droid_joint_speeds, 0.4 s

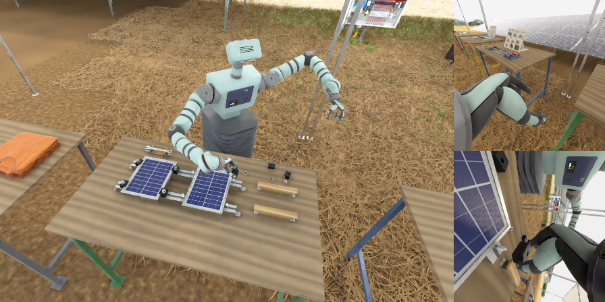R joints 59 64 -33 73 -86 103 15, 565 -274 112, 49 48 -72, -70 71 0, 19, tips 11 16 104, 12 59 105, 5 38 53. L joints 54 113 -53 109 -69 25 -138, 524 395 196, 29 -64 -71, -91 -42 1, 34, tips 13 -7 105, 13 -71 105, 5 -36 63. Torso joints 202. Base. Camera 1179 -672 966, -63 35 -70, 46 89 3

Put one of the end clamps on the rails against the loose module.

[0.00, 0.00, 0.00, 0.01, 0.00, 0.00, 0.01, 0.95, 0.000, 0.000, 0.000, 0.000, 0.000, 0.000, 0.000, 0.000, 0.000, 0.00, 0.01, -0.01, 0.00, 0.02, -0.01, -0.02, 0.57, 0.000, 0.000, 0.000, 0.000, 0.000, 0.000, 0.000, 0.000, 0.000, 0.000, -0.037, -0.135, 0.196]
